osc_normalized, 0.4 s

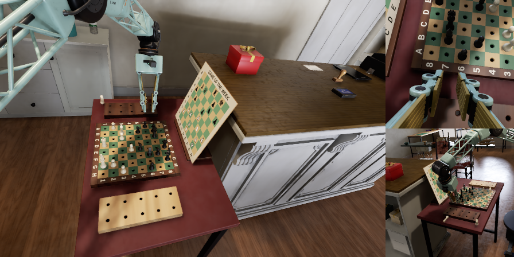R 783 -503 84, -44 1 -90, 1 100 1, 26. Base. Camera 3 -395 662, 69 -32 -65, -27 -94 19

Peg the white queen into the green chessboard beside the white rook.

[0.094, -0.032, -0.082, -0.005, 0.155, -0.008, 0.70, 0.000, 0.000, 0.000]
